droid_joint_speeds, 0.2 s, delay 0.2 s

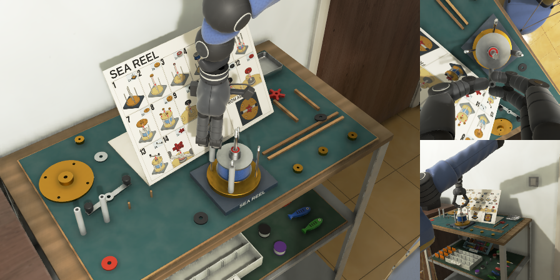R joints 118 22 -115 115 -67 18 55, 666 -19 152, 0 0 -100, -59 81 0, 0, tips 0 -13 158, 15 10 160, -15 8 160. Torso joints 674. Base. Camera 54 594 1039, 49 -49 -72, -70 -72 1

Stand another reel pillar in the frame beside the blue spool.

[-0.04, -0.03, -0.08, 0.00, 0.08, -0.07, 0.01, 1.00, 0.000, 0.000, 0.000, 0.000, 0.000, 0.000, 0.000, 0.000, 0.000, 0.003, 0.000, 0.000, 0.00]
